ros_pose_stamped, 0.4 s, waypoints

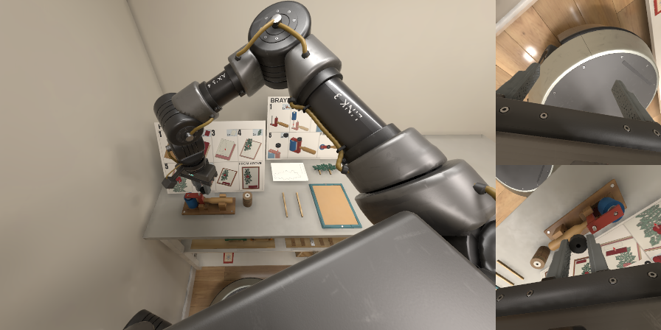R 468 -4 969, -1 0 -100, 68 73 -1, 25. L 114 251 378, 12 -23 -97, 36 -89 26, 110. Head -22 49. Camera 122 -29 1446, 61 -25 -75, -37 -93 0
right_pose: {position: {x: 0.4679, y: -0.0041, z: 0.9688}, orientation: {x: -0.368, y: -0.930, z: 0.003, w: 0.003}}
right_gripper: {position: 0.0255}
left_pose: {position: {x: 0.1138, y: 0.2507, z: 0.3781}, orientation: {x: 0.973, y: 0.192, z: 0.035, w: 0.125}}
left_gripper: {position: 0.1100}
head: {pan: -0.381, tilt: 0.849}

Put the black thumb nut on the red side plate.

right_pose: {position: {x: 0.4866, y: 0.0182, z: 0.9471}, orientation: {x: -0.360, y: -0.933, z: -0.001, w: -0.001}}
right_gripper: {position: 0.0194}
left_pose: {position: {x: 0.1138, y: 0.2506, z: 0.3781}, orientation: {x: 0.973, y: 0.192, z: 0.035, w: 0.125}}
